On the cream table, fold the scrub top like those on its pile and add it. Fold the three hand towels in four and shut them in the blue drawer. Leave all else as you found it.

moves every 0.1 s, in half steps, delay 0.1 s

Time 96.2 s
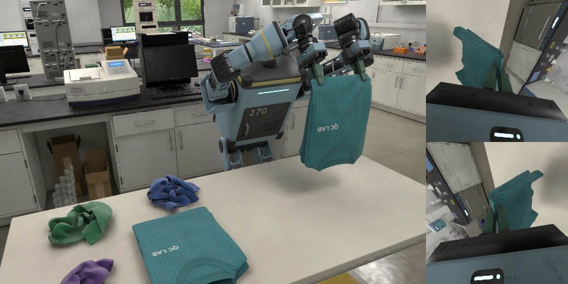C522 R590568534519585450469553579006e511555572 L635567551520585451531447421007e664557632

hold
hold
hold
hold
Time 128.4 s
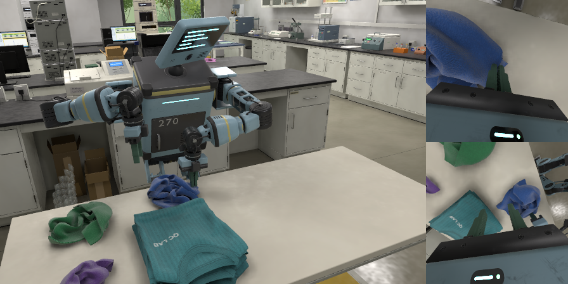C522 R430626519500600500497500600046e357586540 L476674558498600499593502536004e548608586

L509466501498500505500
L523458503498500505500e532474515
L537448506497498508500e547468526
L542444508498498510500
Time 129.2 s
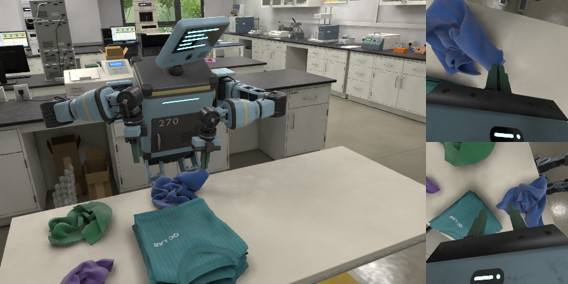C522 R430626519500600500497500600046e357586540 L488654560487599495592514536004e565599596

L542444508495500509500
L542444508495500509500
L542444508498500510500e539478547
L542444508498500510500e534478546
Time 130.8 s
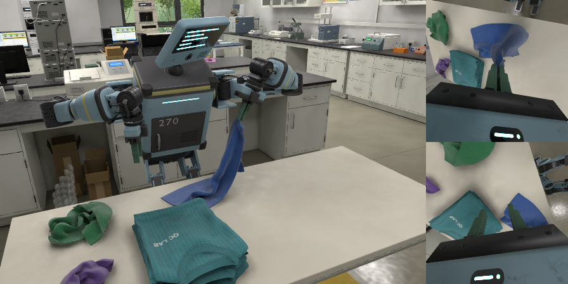C522 R431626520500600500497500600046e357586540 L525606567460591485584543533003e589587632

hold
hold
R529502503500496496500 L525502503
R560506503502492490500 L550504505499498503500
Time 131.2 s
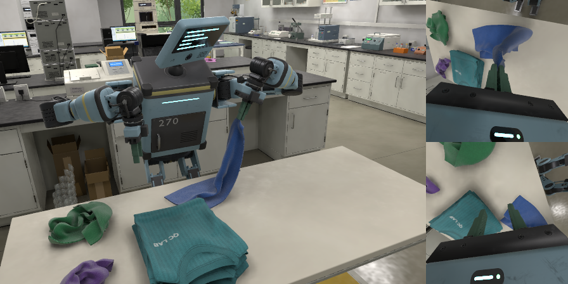C522 R430626519500600500497500600046e357586540 L524605567461591485584542533003e589587631

R575506504502490490500 L561504507e513506542
R575506504502490488500 L561504507499500503500
R571506503502492488500 L558504509499500503500
R569508504504492488500 L558506509
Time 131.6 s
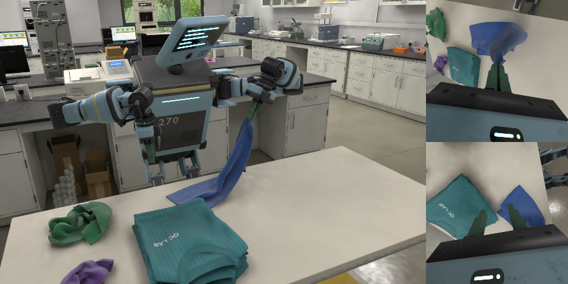C522 R445627520507600502491499600046e366587536 L536606568459590484584544533003e592588639

R571506503504490488500 L558502509499500503500
R571506503502490488500 L559502506
R571506505502492488500 L559504506499500503500
R571506505501492487500e542504491 L560504508499500503500
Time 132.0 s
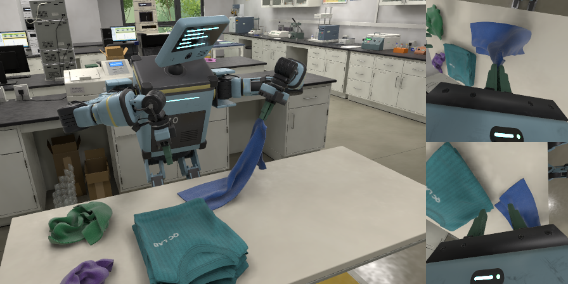C522 R460628521515599505484498599046e377589533 L549607570458589484583545533003e593590646

R571506503502490488500 L558504509e504500524
R569504504504490488500 L558502509499500503500
R571502503503492486500 L559498506
R569512504502492488500 L559508506
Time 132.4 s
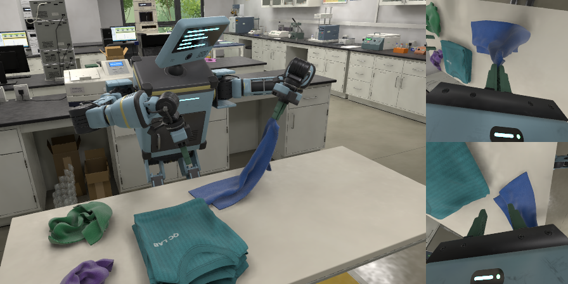C522 R474629521522597507478498597046e387590531 L560607572457588483582547532003e594591651

R571504503502492488500 L557504507499500503500
R571504505502490488500 L558504509
R571506505502490488500 L560502508499498503500
R571506503502492488500 L559502506
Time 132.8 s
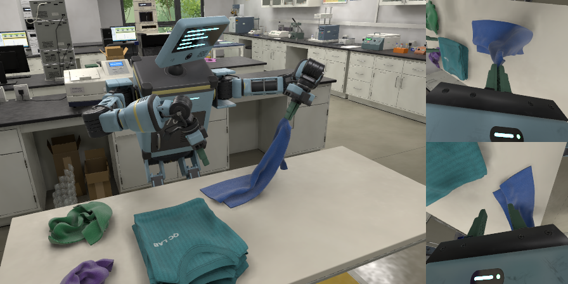C522 R491631522531594511470498595046e399593531 L575609573455587483581549532003e595592653

R569506504502492488500 L559504506498500501500
R564504504502492488500 L554504506499500503500
R540504503 L533502506
R513502501500498496500
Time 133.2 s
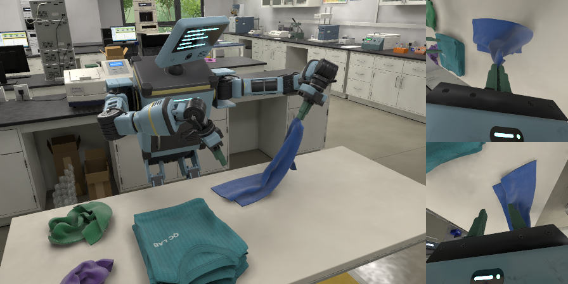C522 R506632523538591515464499593046e411596532 L587609575453587482580550532003e595593653

L500500500
hold
L500500500
hold
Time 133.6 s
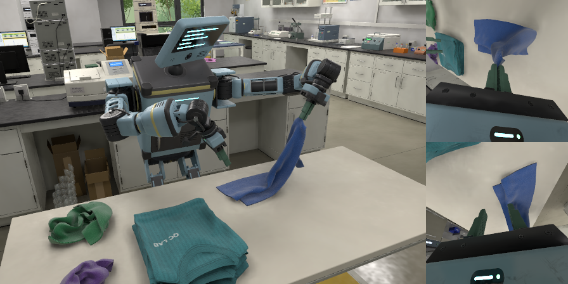C522 R507633523540590516463500593046e412597532 L588609575453587482580550532003e594593653

hold
hold
hold
hold
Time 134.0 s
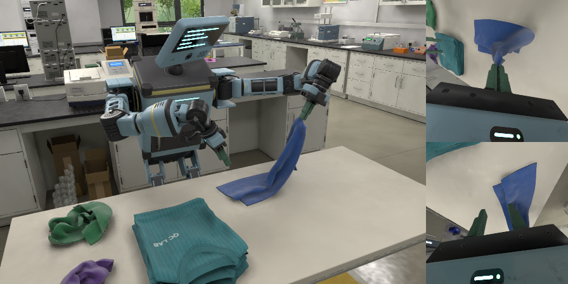C522 R507633523540590516463500593046e412597532 L589609575453587482580550532003e595593653

hold
hold
hold
hold
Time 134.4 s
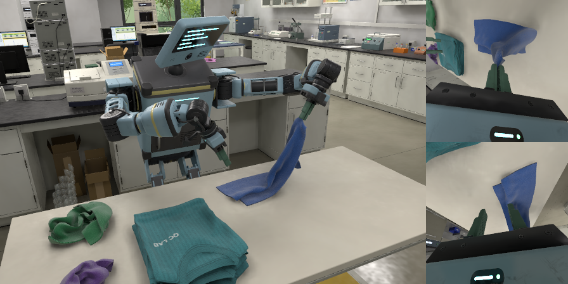C522 R507633523540590516463500593046e412597532 L589609575453587482580550532003e595593653

hold
hold
hold
hold
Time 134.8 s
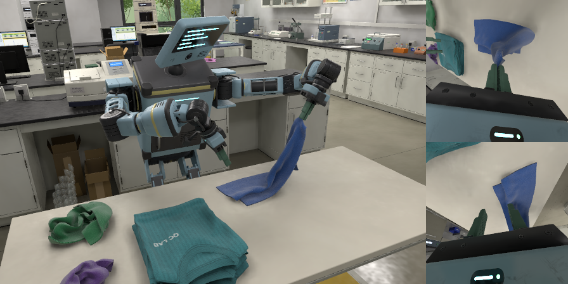C522 R507633523540590516463500593046e412597532 L589609575453587482580550532003e595593653

hold
hold
hold
hold
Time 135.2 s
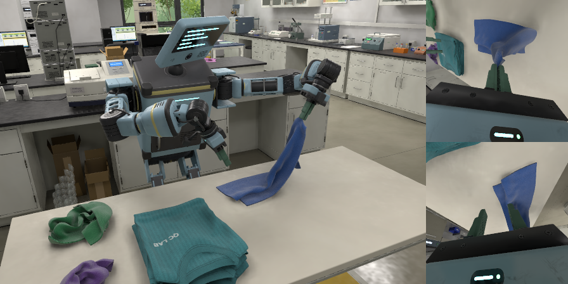C522 R507633523540590516463500593046e412597532 L589609575453587482580550532003e595593653

hold
hold
hold
hold
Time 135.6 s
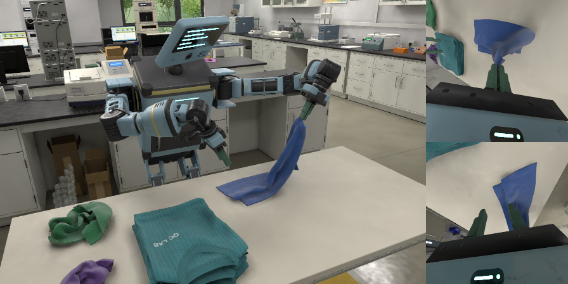C522 R507633523540590516463500593046e412597532 L589609575453587482580550532003e594593653

hold
hold
hold
hold
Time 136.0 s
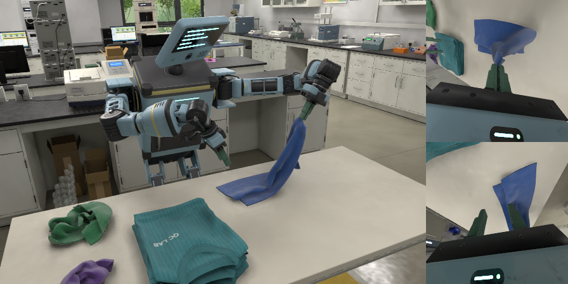C522 R507633523540590516463500593046e412597532 L589609575453587482580550532003e594593653

R513518505501512508496e517492504
R525538509500526515500
R531546513499530518500
R529546512501530517500
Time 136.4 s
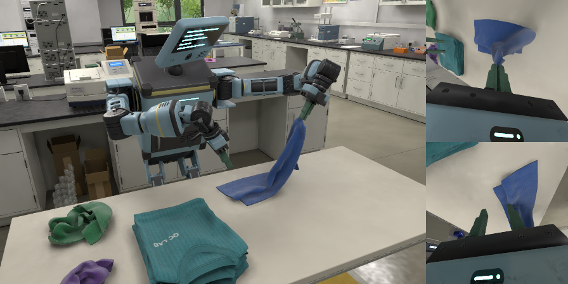C522 R510637524536593512472498596042e415596533 L588609575453587482580550532003e595593653

R527546513501528517500
R529546512501528517500
R529546512500528515500
R527546513500530515500
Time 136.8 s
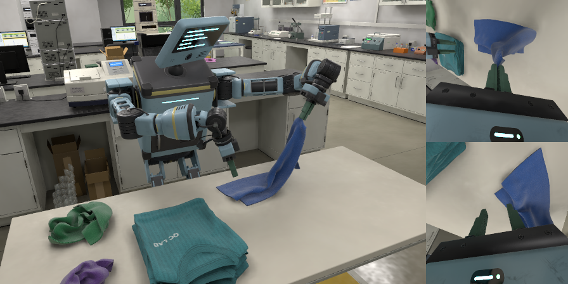C522 R516646526525597506494496600042e426597537 L588609575453587482580550532003e595593653

R528546515501530517500
R528544515501528517500
R528546515501528517500
R529546512501530517500
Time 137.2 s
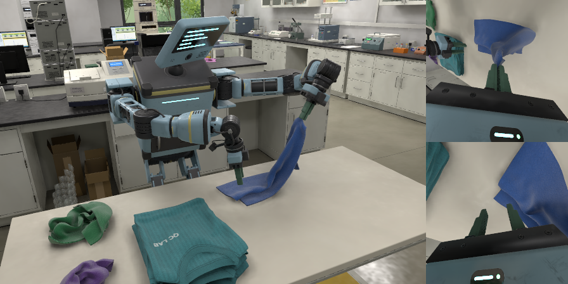C522 R522656529514599502516496599042e439600543 L589609575453587482580550532003e595593653

R526542511500528515500
R515526509498516510500
hold
R500500500500500500500
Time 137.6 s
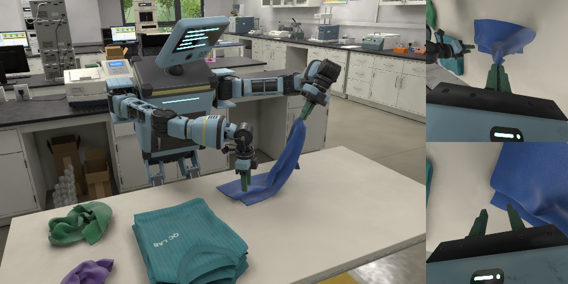C522 R527664532503600500535499594042e451603553 L589609575453587482580550532003e595593653

hold
hold
R500500500
hold
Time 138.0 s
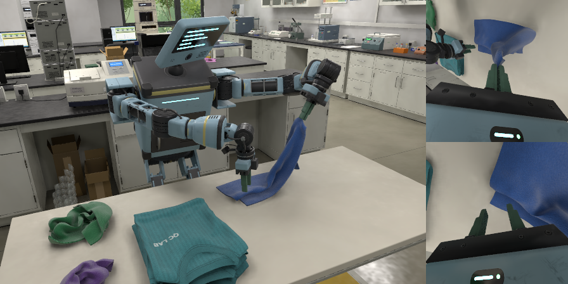C522 R527664532503600500535499594042e452603554 L588609575453587482580550532003e595593653

hold
hold
hold
hold
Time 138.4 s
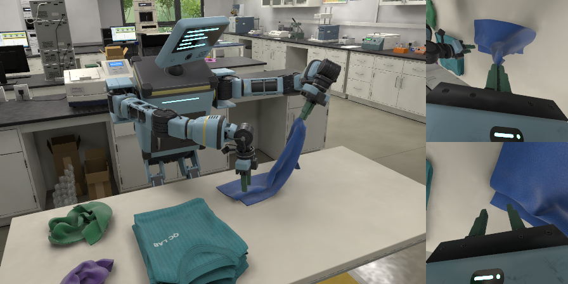C522 R527664532503600500535499594042e451603554 L589609575453587482580550532003e595593653

hold
hold
hold
hold
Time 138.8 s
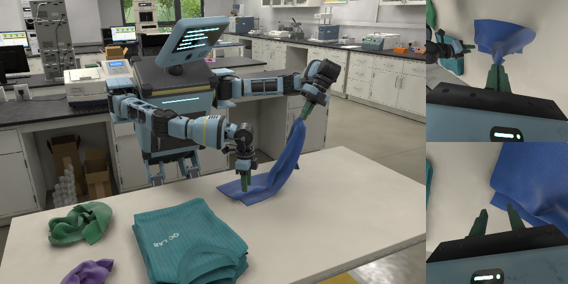C522 R527664532503600500535499594042e451603554 L589609575453587482580550532003e595593653

hold
hold
hold
hold
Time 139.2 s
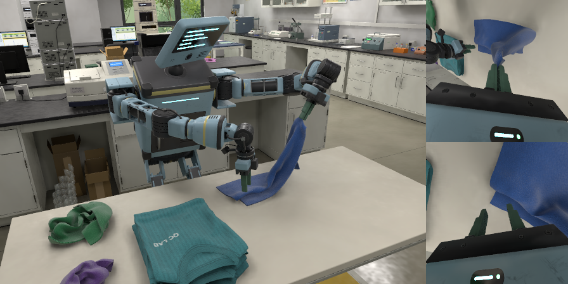C522 R527664532503600500535499594042e451603554 L589609575453587482580550532003e595593653

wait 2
R497500499 L497500499 B500501500
R496500500 L495500498 B500502500
R495500498 L495500498 B500503500
R495500498 L495500498 B500503500
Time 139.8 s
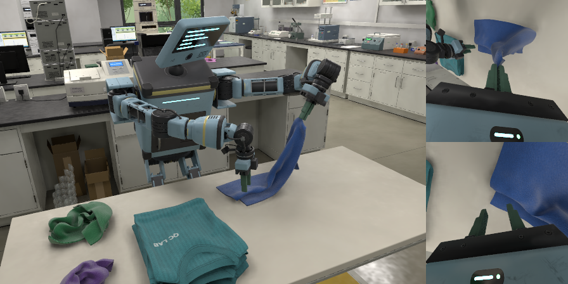C522 R527664532503600500535499594042e451603553 L588609575453587482580550532003e595593653

R492500497 L493500499 B501504500
R490500496 L490498498 B501505500
R490500496 L490498496 B500506500
R490500498 L488500496 B500506500
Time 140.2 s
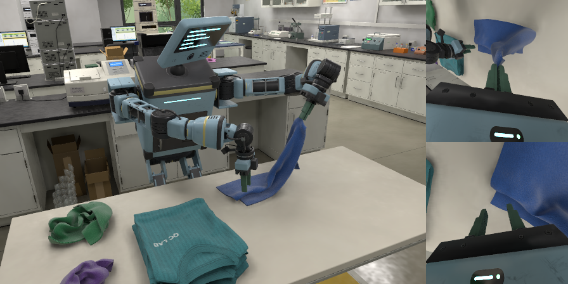C522 R527665531503600500535499594042e451603552 L589609575453587482580550532003e597593653

R486498497 L486500497 B500507500
R485500495 L485500495e500494504 B501508500
R484500494 L484500494 B501508500
R484500494 L484500494 B501509500
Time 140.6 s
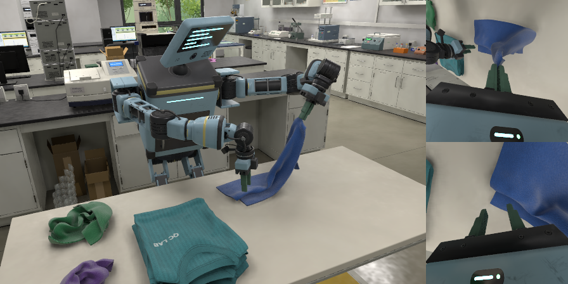C522 R527664532503600500535499594042e450603550 L588609575453587482580550532003e599593654

R481500495 L481500495 B501510500
R481500495 L481498495 B501510500
R480500493 L480500493 B500511500
R477500492 L477500492 B500512499
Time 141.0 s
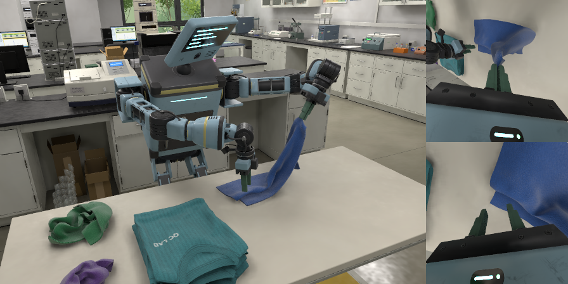C522 R527664532503600500535499594042e450603548 L589609575453587482580550532003e603592655

R475500493 L475500493 B501512499
R475500493 L475500493 B501512500
R475500491 L475500491 B501513500
R475500491 L475500491 B501514500
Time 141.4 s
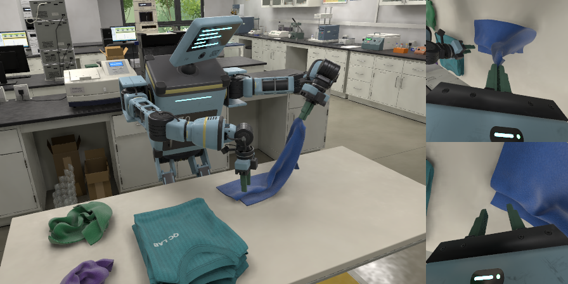C522 R527665532503600500535499594042e449604546 L588609575453587482580550532003e608593655

R475500491e474492485 L475500493 B501514500
R473500492 L475500491 B501515500
R470498491 L470498491 B501515500
R472500490 L470498491 B501515500
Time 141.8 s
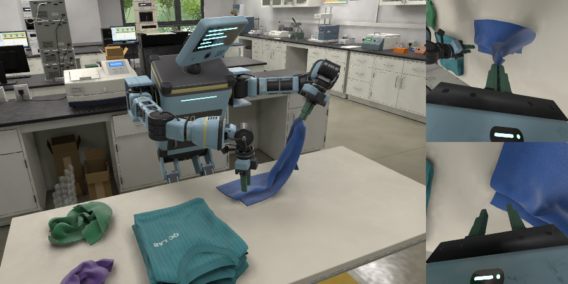C522 R527665532503600500535499594042e449603545 L588609575453587482580550532003e614593655

R470500491 L468500491 B501516500
R470500491 L468500491e499494492 B501516500
R469500489 L470500491e499492492 B502516500
R468500490 L469498489 B502517499
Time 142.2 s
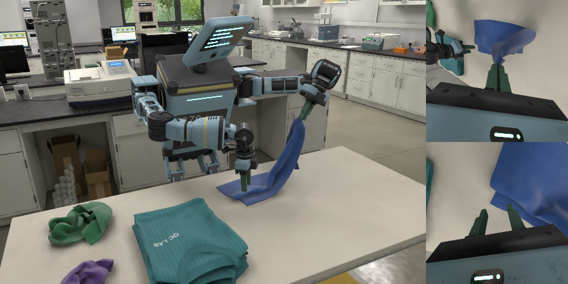C522 R527665532503600500535499594042e449603544 L588609575453587482580550532003e620593655

R467500488 L468500490 B501517499
R469500489 L468500490 B501517500
R468500490 L466500492 B501517500
R466500490 L468500490 B501518500
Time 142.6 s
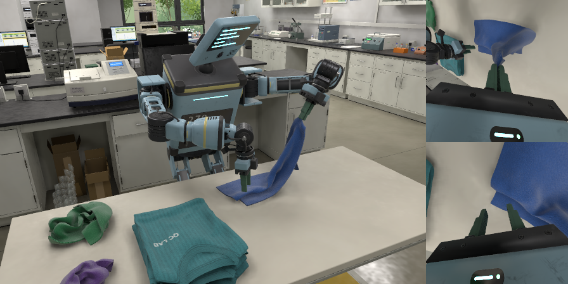C522 R527664532503600500535499594042e449603544 L588609575453587482580550532003e627592654

R466500490e466492492 L467500488 B501518500
R468500490 L468498490 B501517500
R468500490 L468500490 B501517500
R465500489 L465500489 B502518500
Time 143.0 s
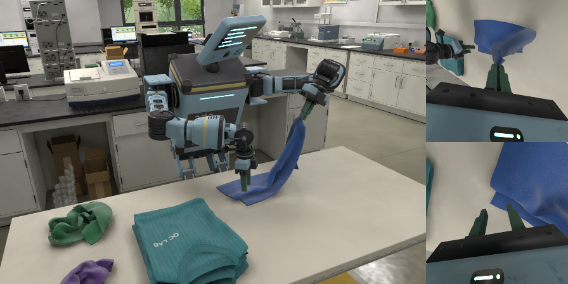C522 R527664532503600500535499594042e449602545 L588609575453587482581550532003e633592653

R467500488 L468500490 B502518499
R469500489 L470500491 B501517499
R468500490 L466500490 B501517500
R468498490 L466498490 B501517500
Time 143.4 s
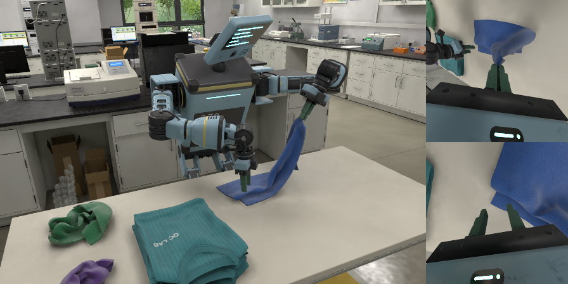C522 R527664532503600500535498594042e449602546 L588610575453587482581550532003e639592651

R468500490 L468498490 B501517500
R469502489 L469500489 B501517500
R470500491 L468500491e492490482 B501516500
R470500491 L470500491 B501516500
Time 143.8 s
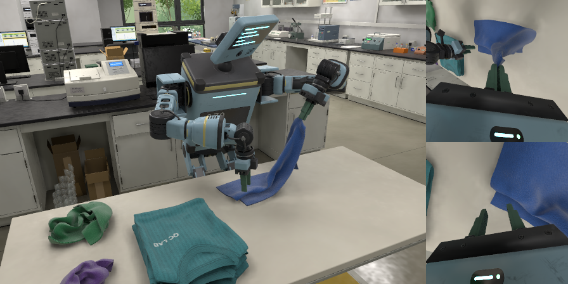C522 R527665532503600500535498594042e450603548 L588609575453587482581550532003e645591649

R468500491 L468498491 B502516500
R470502491 L470500491 B502515500
R472500490e477492501 L474500489 B501515500
R472500490 L472500490 B501515499
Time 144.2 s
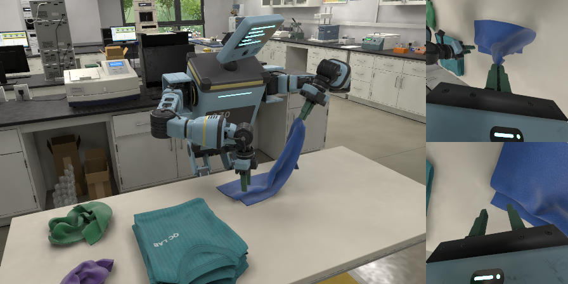C522 R527665531503600501535498594042e450602550 L588609575453587482581550532003e650590647

R473498492498498501500 L474498494 B501514499
R475500491 L474500494 B501514500
R475500491500500500500 L475500491 B501513500
R475500493 L475500493 B501513500
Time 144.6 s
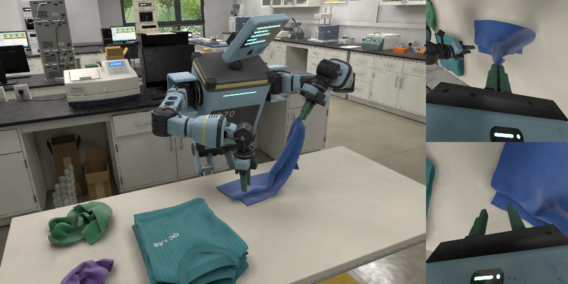C522 R527664531503600500534499594042e451601553 L588609575453587482581550532003e654589644

R477500492 L475500493 B501512500
R477500492 L477500492 B500512500
R480500493 L480500493 B500511500
R480500493 L481498495 B501511500
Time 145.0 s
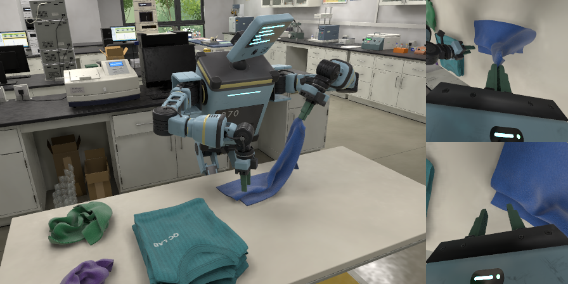C522 R527664532503600500535499594042e452602555 L588610575453587482581550532003e657589642

R481500495 L481498495 B501510500
R482502494 L482500494 B501509500
R482500494 L484500494 B501508500
R485500495 L485500495 B501508500
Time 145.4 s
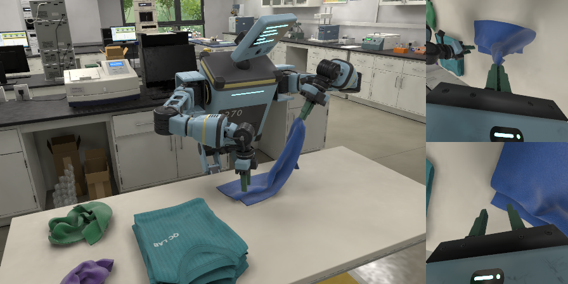C522 R527664531503600500535499594042e452602557 L588609575453587482581550532003e659589641

R488500496 L487500495 B500507500
R488500496 L488500496 B500507500
R488500496 L488500496 B500506500
R490500498 L490500498 B500505500
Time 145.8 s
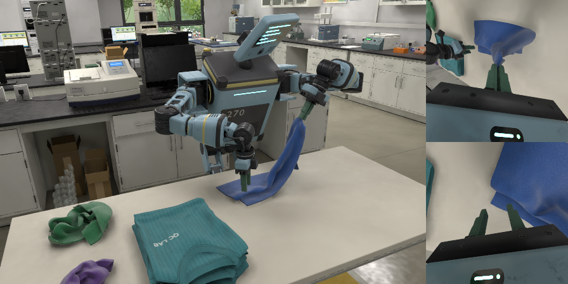C522 R527664532503600500535499594042e453602559 L588609575453587482581550532003e661588639

R494500496 L492500497 B501504500
R495500498 L493498499 B501503500
R495500498 L495500498 B500503500
R496500500
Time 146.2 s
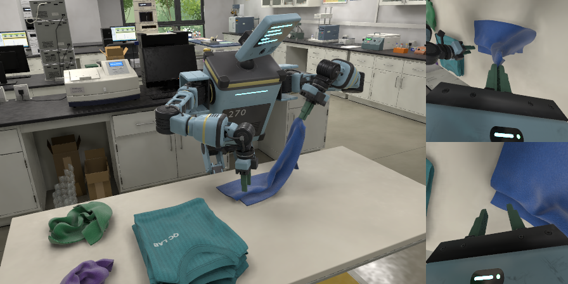C522 R527664531503600500535499594042e454602560 L588609575453587482581550532003e662588639

L498500501
R497500499
hold
hold
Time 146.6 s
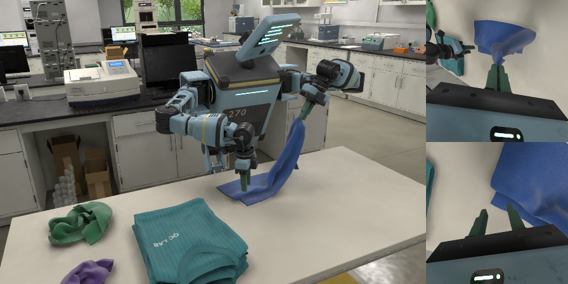C522 R527664532503600500535499594042e453602560 L588609575453587482581550532003e662588639

hold
hold
hold
hold
hold
